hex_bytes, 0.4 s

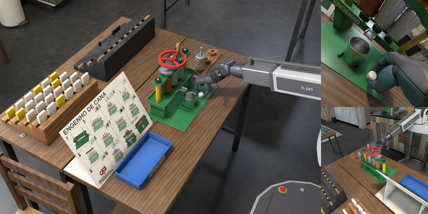R 200 1285 1390, 0 100 0, -86 0 51, 18, tips 15 30 122, 24 64 123, 6 62 122, -8 28 65, -17 31 56. Base. Camera 1324, 0 70 71, 100 0 0

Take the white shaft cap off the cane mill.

7F87F08DC800800800FA3800800800800800800800800800800800800800800800800800800
